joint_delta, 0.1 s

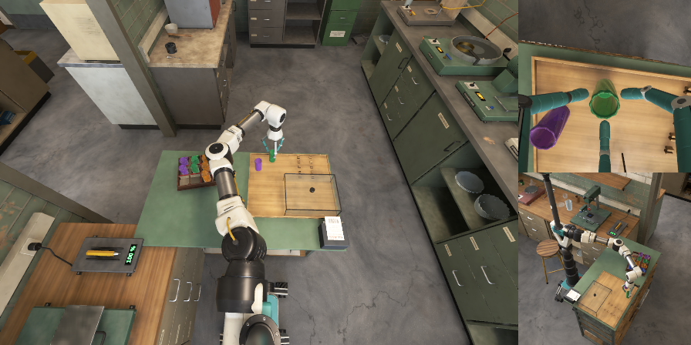R joints 71 64 105 61 -81 -88 76, -81 -837 90, 0 1 -100, -93 37 0, 51, tips 0 -32 199, 27 16 200, -27 16 199. Torso joints 468. Base. Head -88 58. Camera -24 -84 1079, 2 -52 -85, -100 -3 0

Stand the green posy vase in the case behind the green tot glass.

R490499522496497515501493t500504500i496497500m504497500 B500500500 E500500
